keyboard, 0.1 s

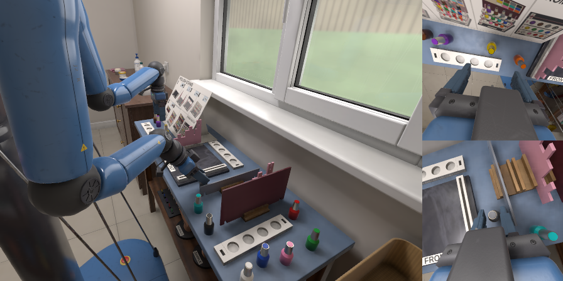R -13 480 631, 59 77 24, 37 0 -93, 34. L -249 403 1036, 0 100 0, 47 0 -88, 94. Base. Camera 535, 2 46 89, 100 -3 0

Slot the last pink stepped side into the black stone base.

R> r5
